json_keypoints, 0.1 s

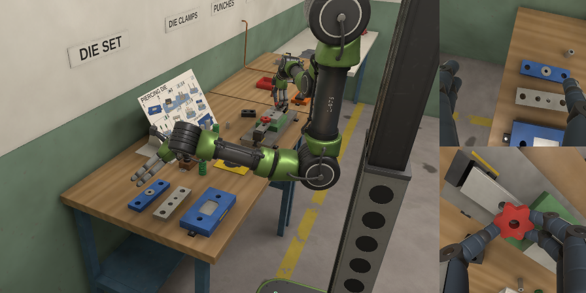R 334 -686 103, 0 0 -100, -62 78 0, 29, tips 0 -23 144, 12 26 146, -12 20 146. L 540 232 231, 67 0 -74, 0 -100 0, 126, tips 0 75 145, 12 -74 147, -12 -74 147. Base. Camera 31 1072 869, 28 -82 -50, -94 -34 3
{"right": {"points": [333.9, -686.1, 223.3, 349.0, -705.0, 103.3, 318.9, -666.9, 103.3], "thumb": [0.0, -22.5, 144.4], "index": [11.5, 26.1, 146.4], "middle": [-11.5, 20.1, 145.5]}, "left": {"points": [459.4, 231.7, 319.6, 540.0, 158.7, 230.6, 539.8, 304.8, 230.6], "thumb": [0.0, 75.2, 145.4], "index": [11.5, -74.1, 146.5], "middle": [-11.5, -74.1, 146.5]}, "base": [0.0, 0.0, 0.000]}

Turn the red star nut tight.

{"right": {"points": [331.3, -681.6, 241.5, 349.8, -706.1, 122.4, 315.0, -663.9, 120.8], "thumb": [0.0, -26.1, 144.4], "index": [11.5, 29.7, 146.4], "middle": [-11.5, 25.1, 145.5]}, "left": {"points": [459.2, 231.9, 319.5, 539.8, 158.8, 230.7, 539.6, 304.9, 230.5]}}
